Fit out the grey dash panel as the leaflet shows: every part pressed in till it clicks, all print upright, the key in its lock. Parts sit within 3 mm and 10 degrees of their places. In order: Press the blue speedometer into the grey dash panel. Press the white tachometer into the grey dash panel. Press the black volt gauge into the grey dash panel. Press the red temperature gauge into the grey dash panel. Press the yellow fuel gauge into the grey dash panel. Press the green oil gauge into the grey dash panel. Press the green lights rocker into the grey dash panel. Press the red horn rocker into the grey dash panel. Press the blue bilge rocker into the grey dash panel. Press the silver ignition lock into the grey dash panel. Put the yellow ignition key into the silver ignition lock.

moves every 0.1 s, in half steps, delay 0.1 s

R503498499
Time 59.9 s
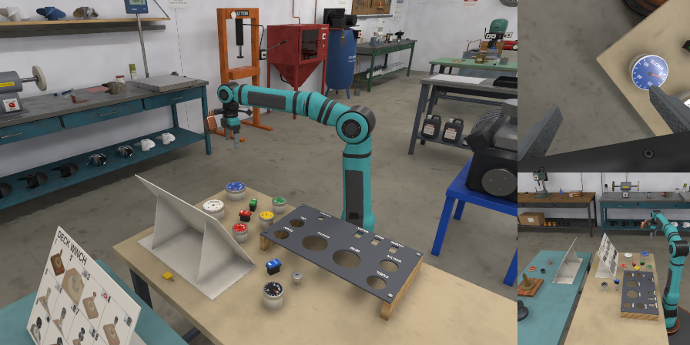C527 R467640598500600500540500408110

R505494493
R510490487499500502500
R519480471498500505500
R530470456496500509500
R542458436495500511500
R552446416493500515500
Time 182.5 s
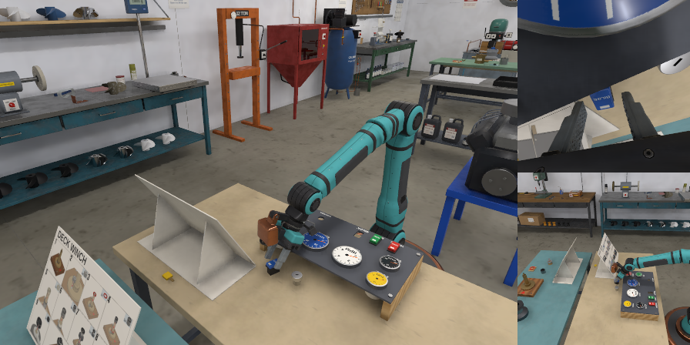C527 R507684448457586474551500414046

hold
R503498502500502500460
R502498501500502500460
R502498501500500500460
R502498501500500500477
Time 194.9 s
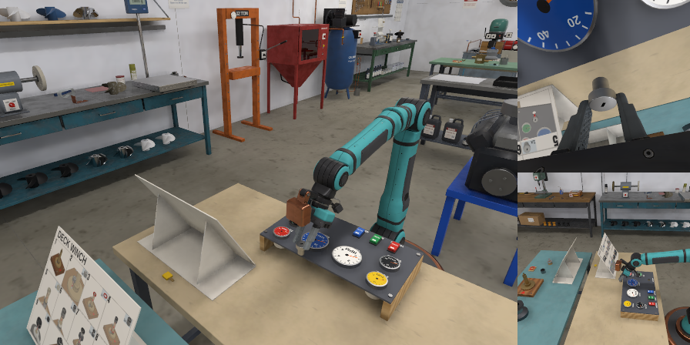C527 R529660444463587467567500425033

R554482612500462500500
R556494615500460500500
R555496616500460500500
R556498617500460500500
R555498617502462499500
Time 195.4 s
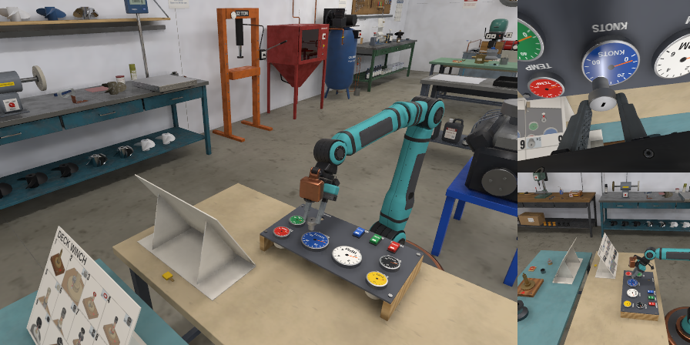C527 R541657468474586456586500449033

R555500616502464499500
R554506614502466499500
R551514607502470499500
R539534580502476499500
R524550551502482499500
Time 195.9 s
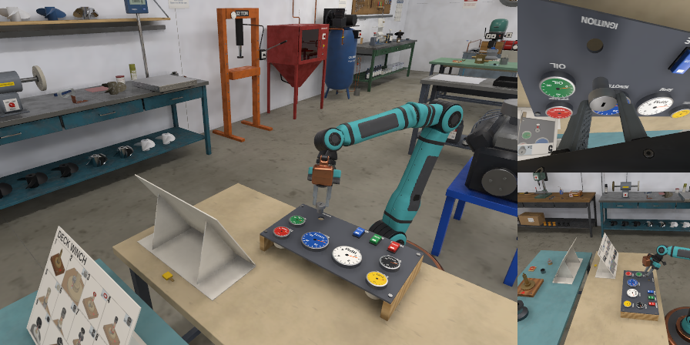C527 R552659493486586451596500473033

R510550522
R504538509
R503518503
hold
R500500502
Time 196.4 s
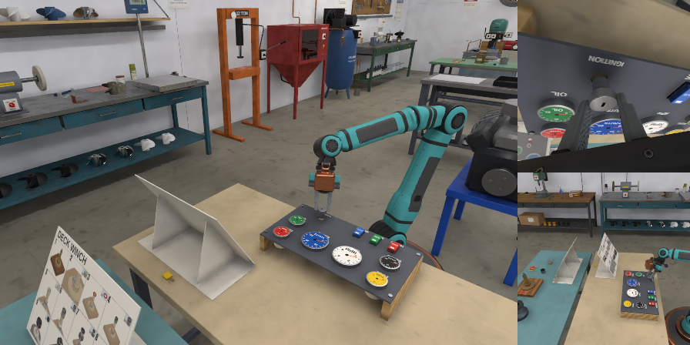C527 R554667497490586451598500479033

R500498502
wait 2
R500498502500498500500
R500500502
R500506500
R500510502
R500512502
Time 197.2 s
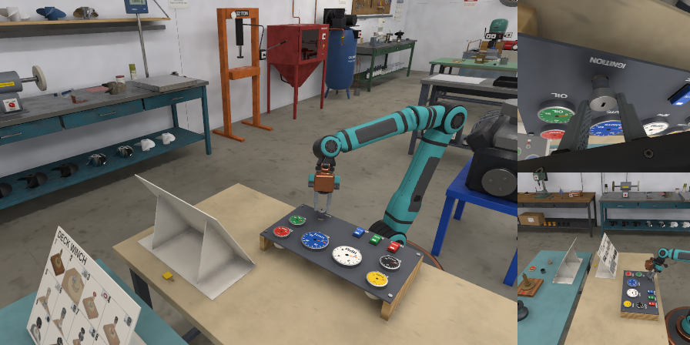C527 R554668497490587451598500480033

R500512502
R500512502
R500512502
R502512502
R500512502
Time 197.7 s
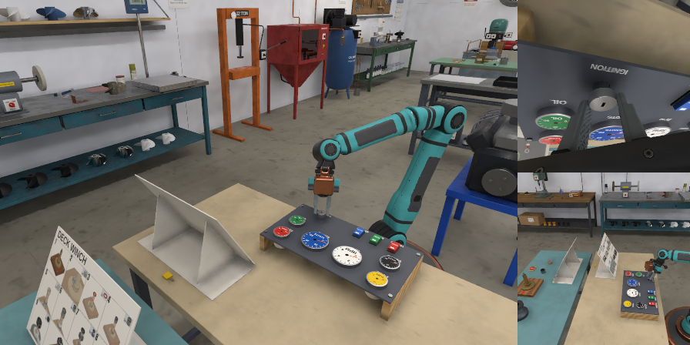C527 R554671497490586451598500480033

R500514502
R500514502
R500516502
R500516502
R500520502
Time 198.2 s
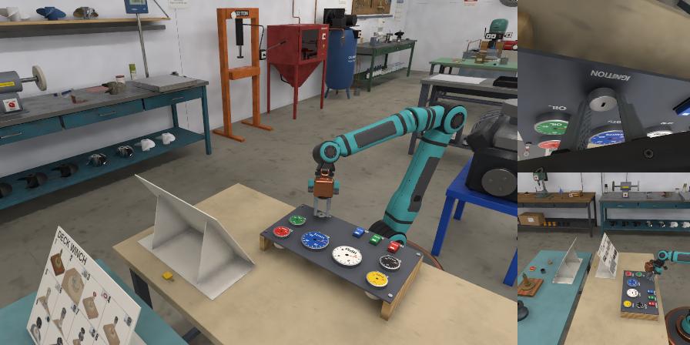C527 R554673497490586450598500480033

R500522502
R500524502
R500524502
R500526502
R500498500500500500500
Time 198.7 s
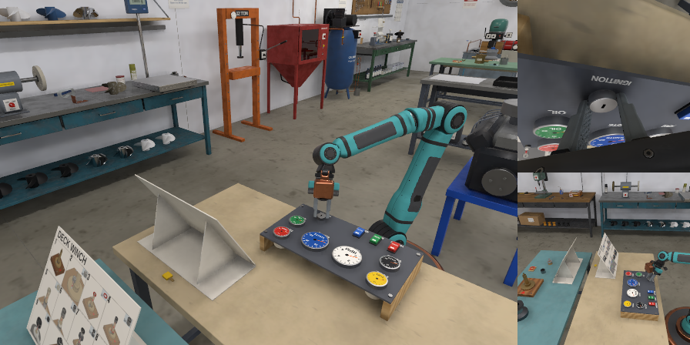C527 R554675498490586450598500480033

R500498500502500500500
hold
hold
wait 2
R500500502502500500511
hold
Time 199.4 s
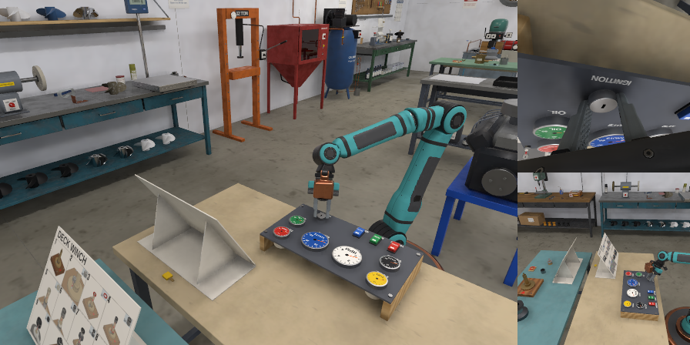C527 R554675498490586450598500480033

hold
hold
R500498500
R500492500
R500480500
R502458502500502500500
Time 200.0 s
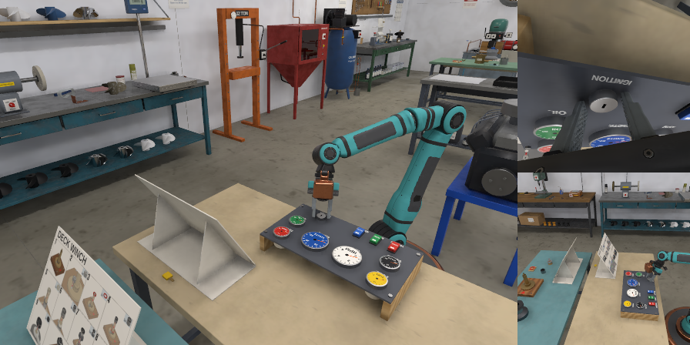C527 R554675497490587451598500480044

R502434502498504500500
R502406502496510501500
R504386499494514501503
R506370499492516502500
R508364498491518504500
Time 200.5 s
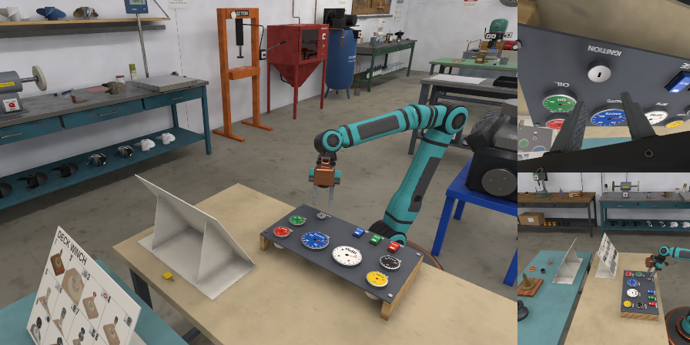C527 R554659497488586450597500475047

R512364499489520505500
R516364499489522504500
R523364498489524504500
R527366498489524504500
R533368496490524507500
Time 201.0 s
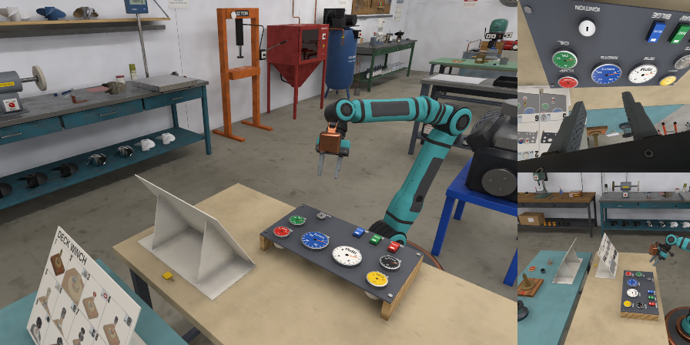C527 R557629497477581447592500460047

R545372496489524505500
R558378494489524506500
R569388492490522506500
R580406492492520505500
R586426492492516506500
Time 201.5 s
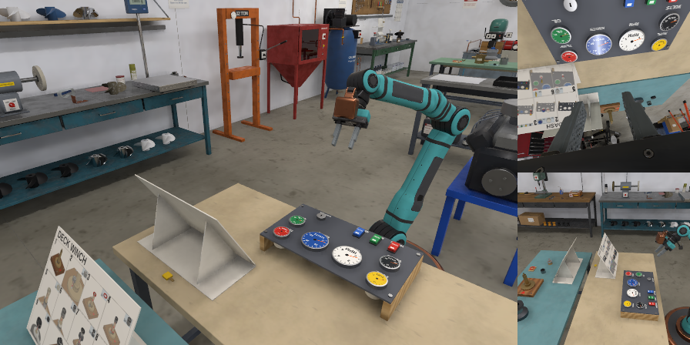C527 R567602495464576447583500444047

R588448492494514505500
R584468493495512504500
R572484493495510504500
R550500494
R530506498
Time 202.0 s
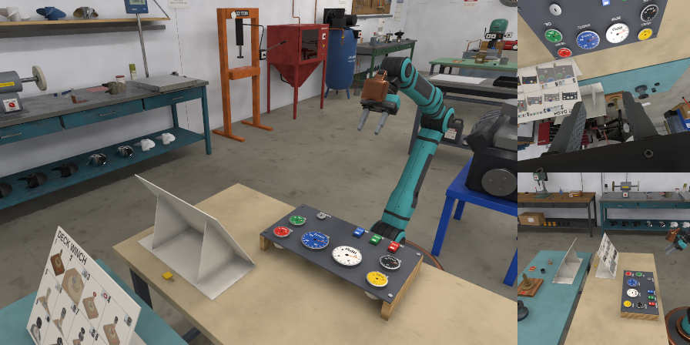C527 R586591494455573448575500434047

R513508499499500499500
hold
hold
R500500497500500500500
hold
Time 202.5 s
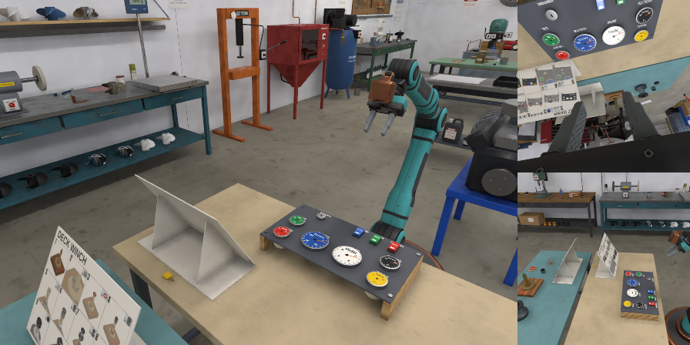C527 R590592493454572448575500434047

R500498500
B500499500
B500496500
B499490500
B499483500
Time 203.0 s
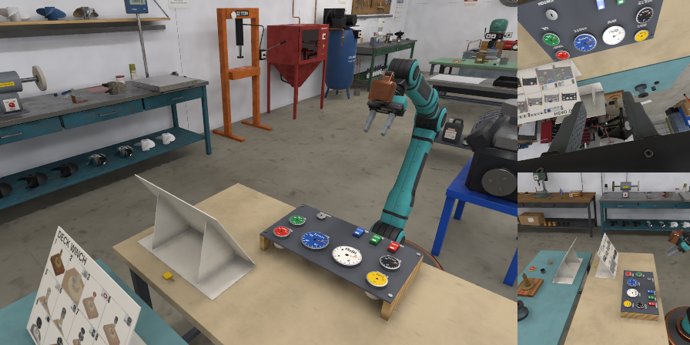C527 R590592494454572448575500433047

B499476500
B499470500
B498464500
B498458500
R499500501 B498453500
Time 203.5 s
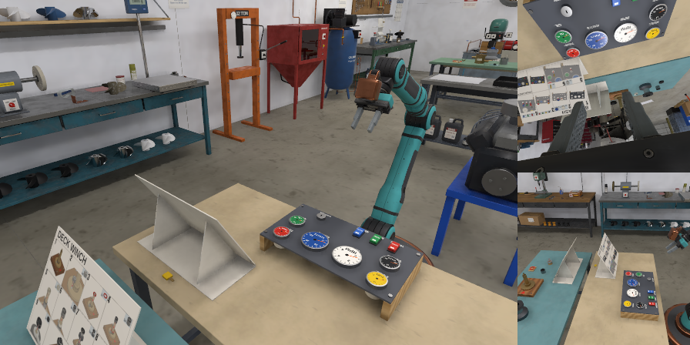C527 R580592503454572448575500433047

B498448500
B497444500
B497439500
B497436500
B497432500
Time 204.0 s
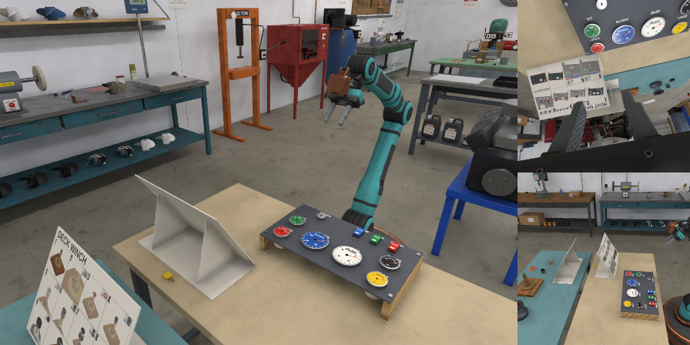C527 R560592522454572448575500433047

B497430500
B497428500
B496426500
B496425501
B496424501
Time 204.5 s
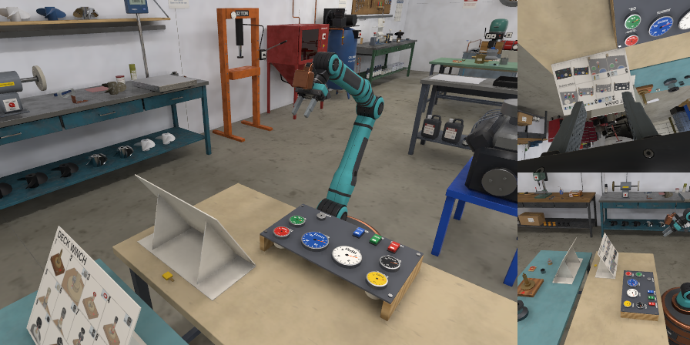C527 R533592548454572448575500433047

B497424500
B497425500
B497426500
B496428500
B496430500
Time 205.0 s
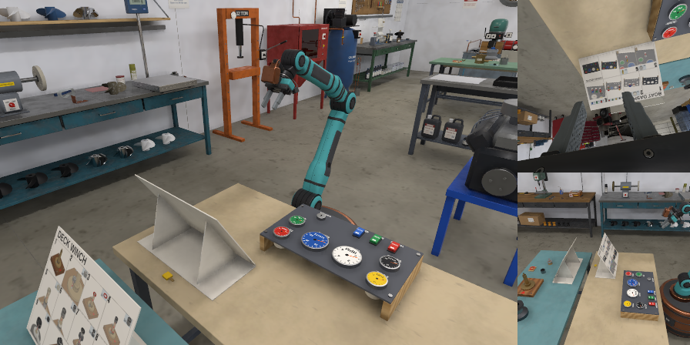C527 R505592576454572448575500434047

B497433500
B497437500
B497441500
B497445500
B498449500
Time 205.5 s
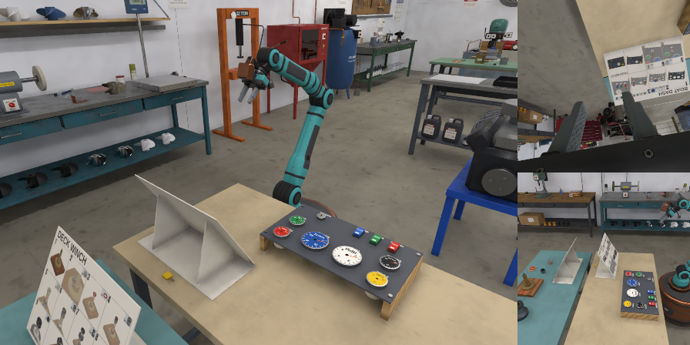C527 R480592601454572448575500434047

B498454500
B498460500
B498466500
B499471500
B499477500
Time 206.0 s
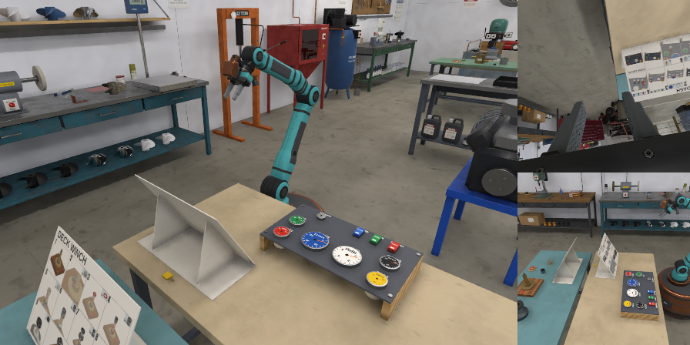C527 R463592617454572448575500434047

B499484500
B499491500
hold
B502497502
B504494506
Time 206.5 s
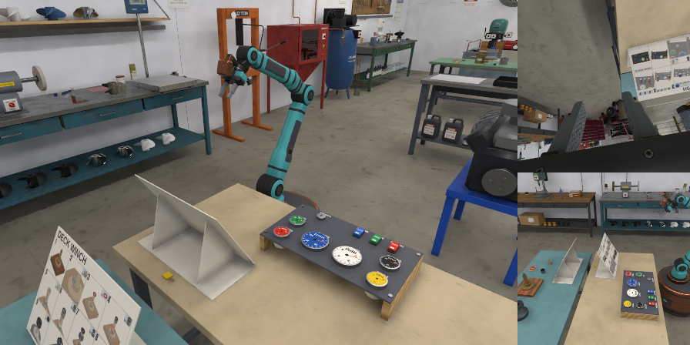C527 R458592622454572448575500434047

B506490509
B507487512
B509483515
B511479519
B514475522
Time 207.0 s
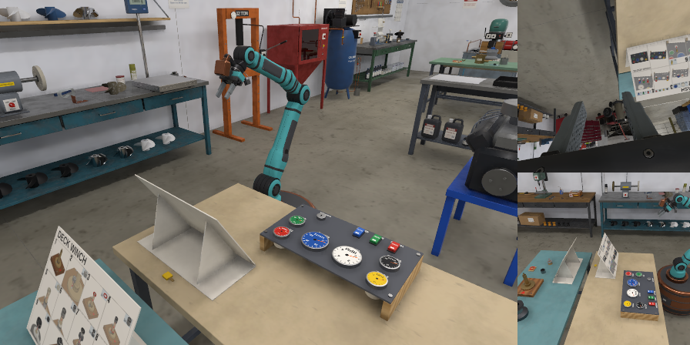C527 R455592621456572446577500436047

B516472525
B518468528
B519465531
B521462533
B523459536
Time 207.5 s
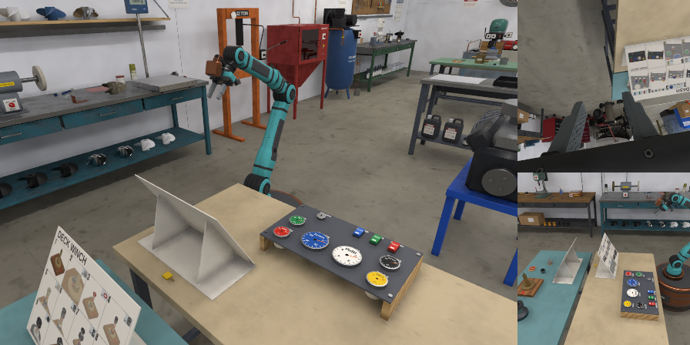C527 R445592618461572442583500444047

B526456539
B527453542
B529450544
B530448547
B532446549
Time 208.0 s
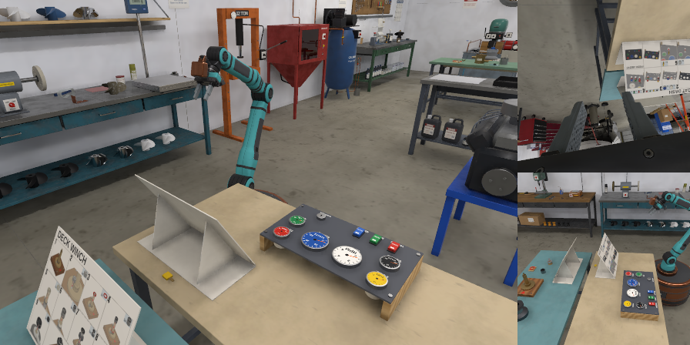C527 R430592612470572437590500457047

B533444551
B534442552
B535440554
B536438555
B538437556
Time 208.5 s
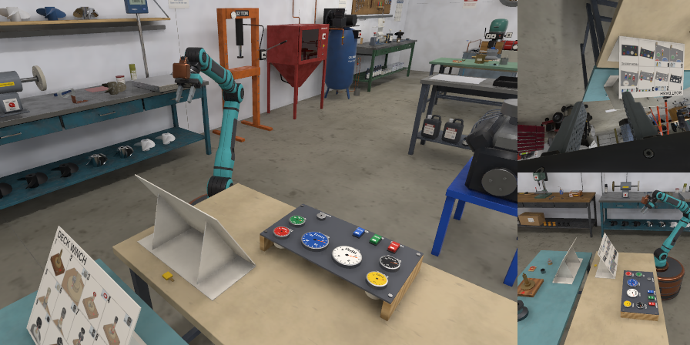C527 R413592602482572433597500474047

B538436558
B539435559
B539434559
B540433560
B540433561
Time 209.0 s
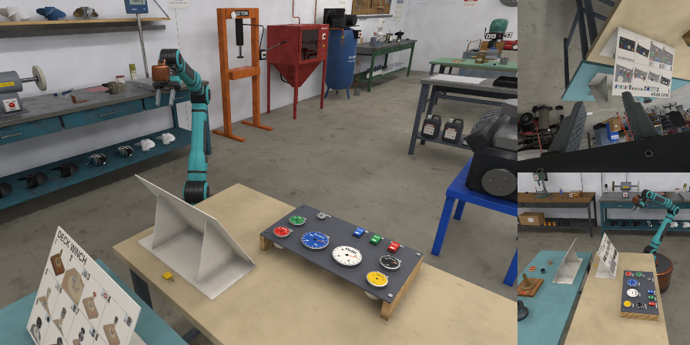C527 R396592586497572430600500495047

B540433561
B540433560
B540433560
B540433560
B539434559
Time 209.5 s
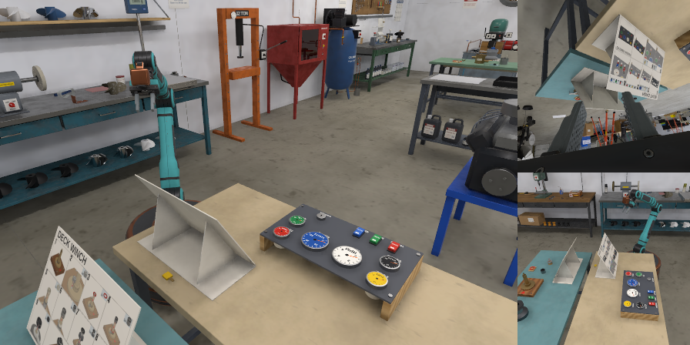C527 R383592566512572431598500518047

B539435558
B538436558
B537437557
B536439555
B535440553
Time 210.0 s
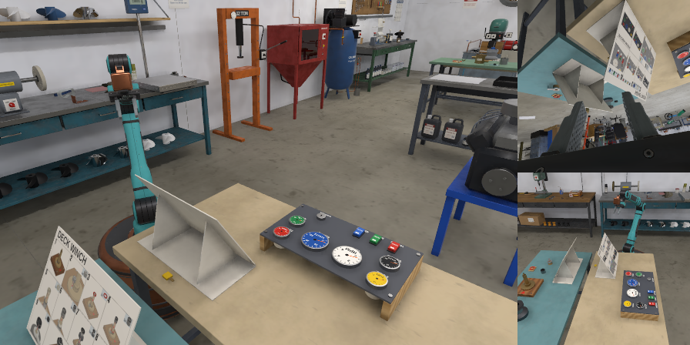C527 R374592544527572436592500538047

B534442552
B533444550
B532447548
B530449546
B528451544
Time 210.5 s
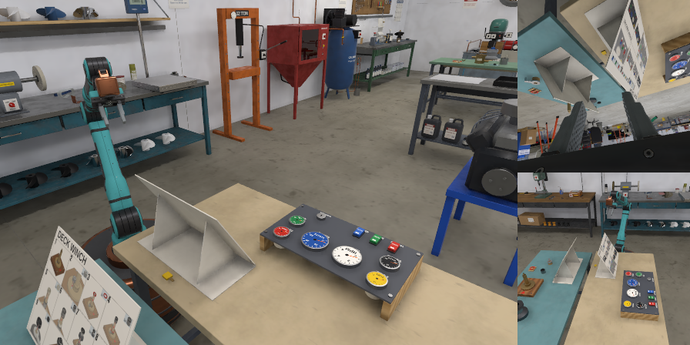C527 R371592524538572442584500555047

B526453541
B525456539
B523460536
B521463533
B519466530
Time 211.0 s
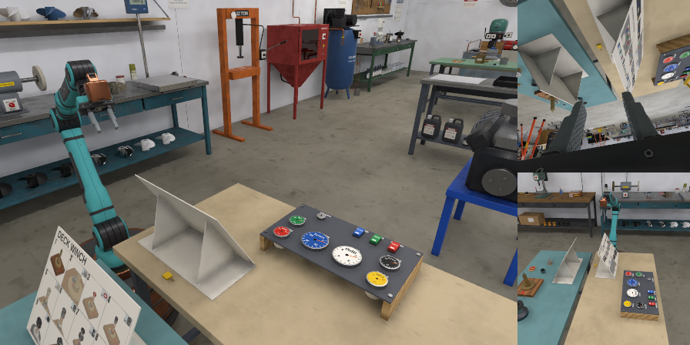C527 R371592507547572448574500567047

B518469527
B516473524
B513476521
B511480518
B509483515
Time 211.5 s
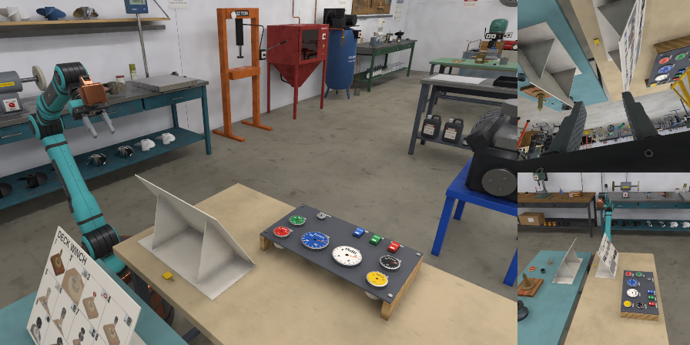C527 R373592497551572453568500574047

B507487512
B505491508
B503495504
hold
hold
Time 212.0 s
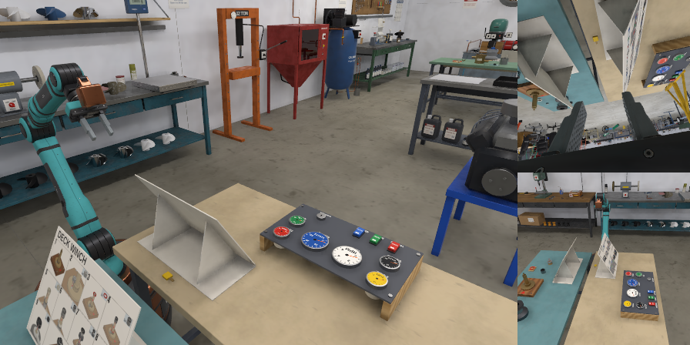C527 R374592493553572455565500576047

hold
hold
R502502493
R504504486
R511510472
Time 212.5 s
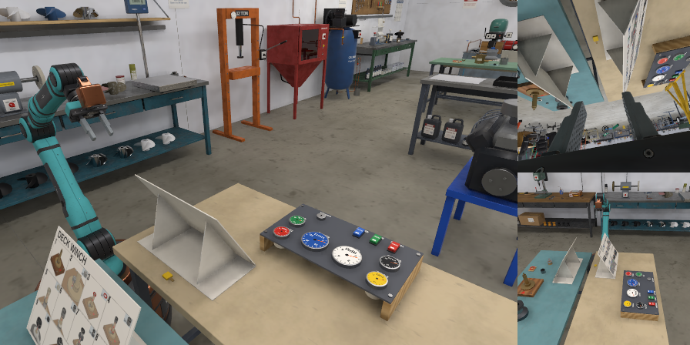C527 R374592492553572455565500576047

R515516459500500500497
R523528441
R528538429
R535554418
R538566412500500500497
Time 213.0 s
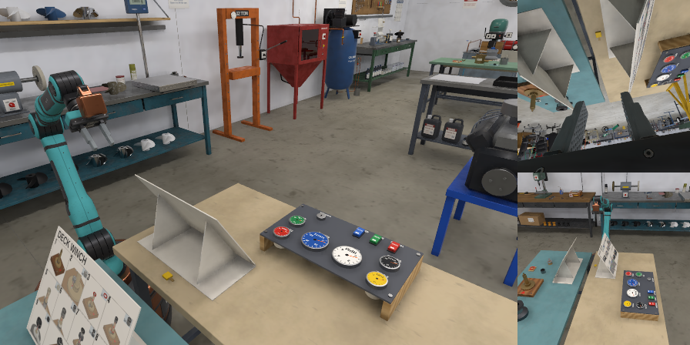C527 R378598481553572455565500576044

R543580411
R544586416499498498500
R544594421
R543598427497498500496
R546602433
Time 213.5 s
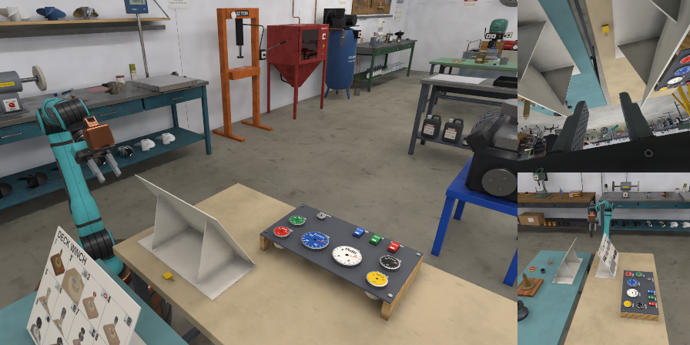C527 R388616462554572456564499577036

R547604438
R548606445
R547608451
R550610457
R552610462499498498500
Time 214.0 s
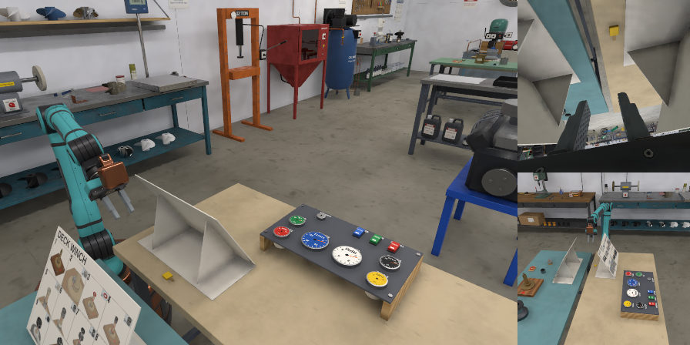C527 R399641449554572456563500577037

R554612468
R555612473
R558610479
R560608488500498500500
R557600497
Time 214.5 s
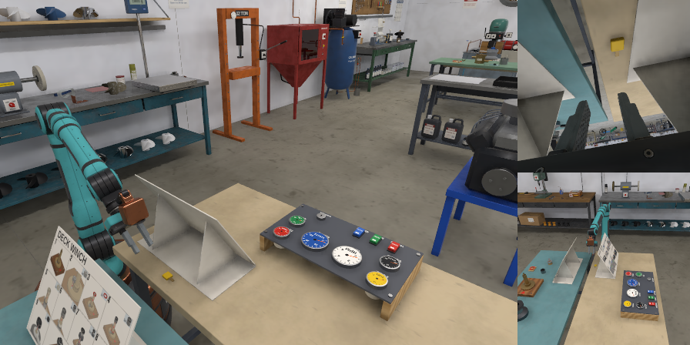C527 R412666442555571456563500578037

R552586504499498498500
R542570508
R530554509
R520538509
R512524506
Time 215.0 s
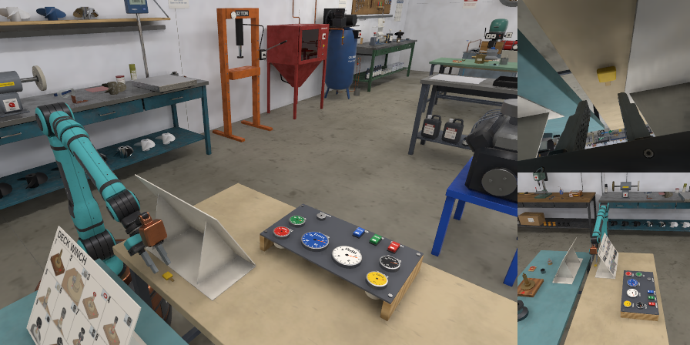C527 R422684442555571456562500578037

hold
hold
hold
R500500503
R501504502
R502510503
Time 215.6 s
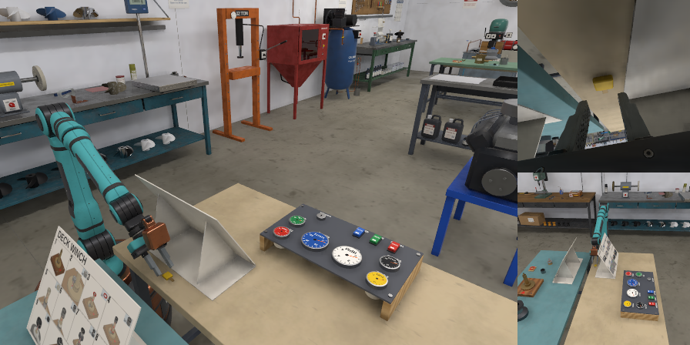C527 R423686443555571456562500579037

R502516503
R500520503
R498520501
R498514501
R498508501
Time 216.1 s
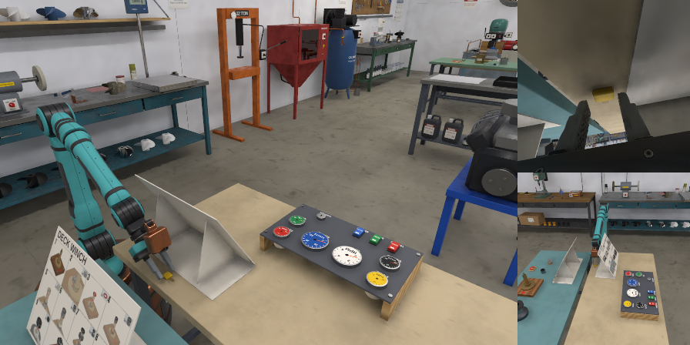C527 R424691443555571456562500579037

R498504501
hold
hold
R498498501500500500464
hold
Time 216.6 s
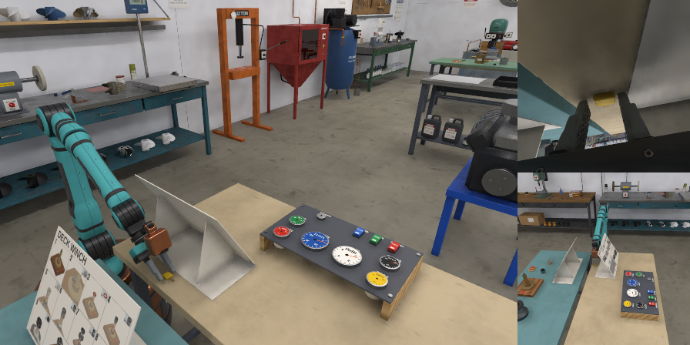C527 R424692443555571456562500579036

hold
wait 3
R498490501
R497482500
R493464498
R489448496
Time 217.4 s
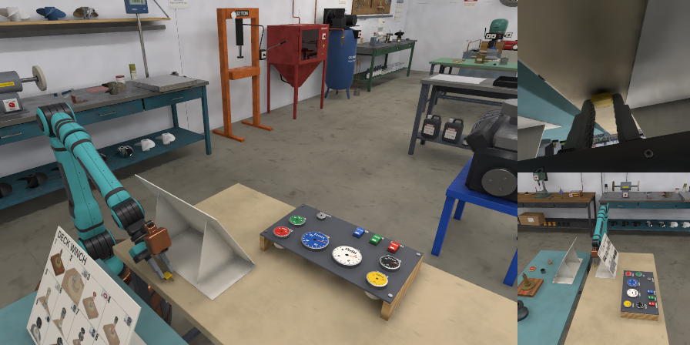C527 R424691443555571456562500579024

R482426494
R475412491
R466396489
R460388488
R458378495
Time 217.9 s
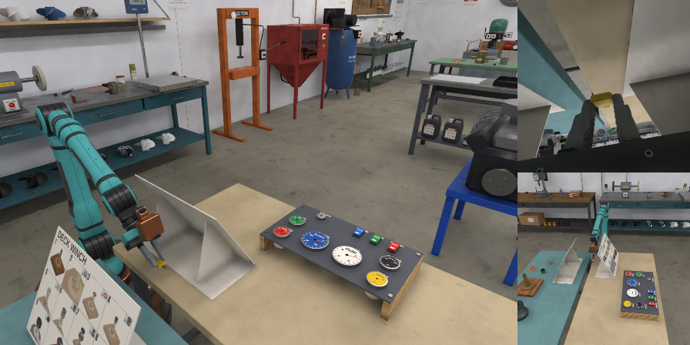C527 R420675441555571456562500579024

R459376499
R461376505
R465376510
R468376515
R475374523
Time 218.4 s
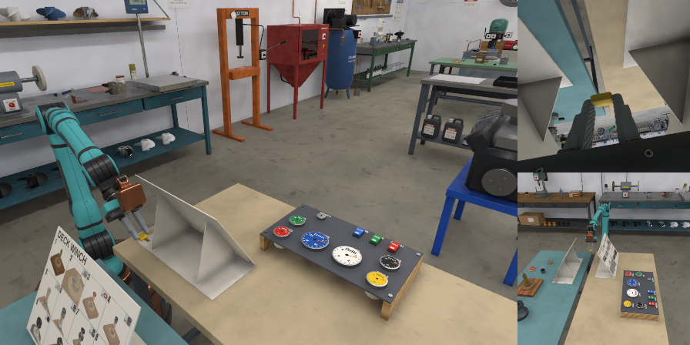C527 R411648441555571456562500579024

R482376529
R492378535
R503388539
R514402540
R520420538
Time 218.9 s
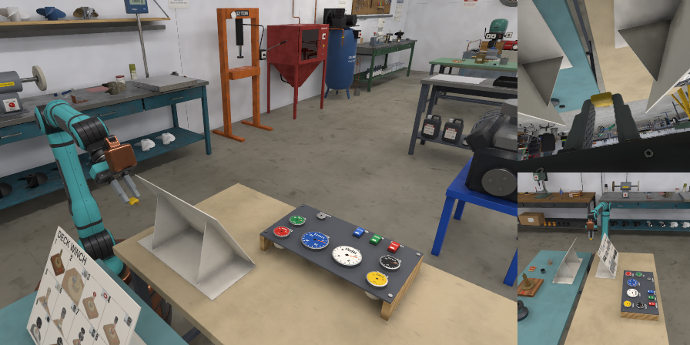C527 R408621447555571456562500578024

R522438534
R517460525
R512476518
R506486511
hold
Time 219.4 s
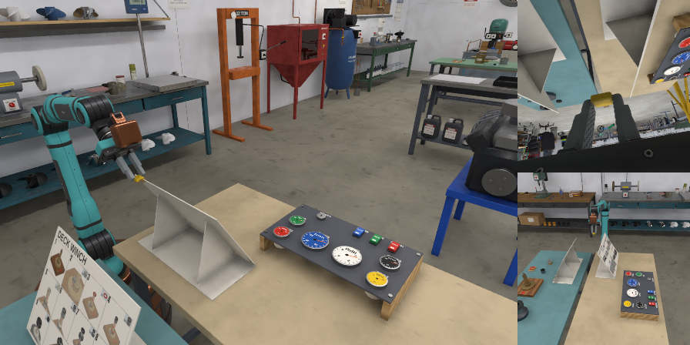C527 R412608454555571456562500578024

hold
hold
R503496508498498501500
R512492516497494502500
R529488531491488507500
